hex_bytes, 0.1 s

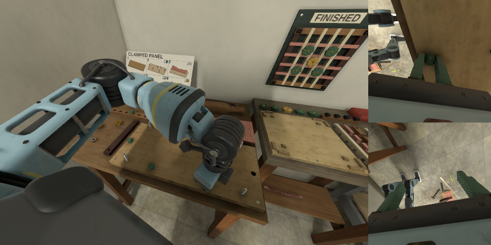R 464 273 -66, 0 100 0, 88 1 -47, 110. L 77 392 164, 0 100 0, 65 0 76, 23. Base. Head 29 41. Camera 1228, 0 66 75, 100 0 0

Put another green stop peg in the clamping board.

8008008008008008000008017FE7F7800800800B68800800800800800
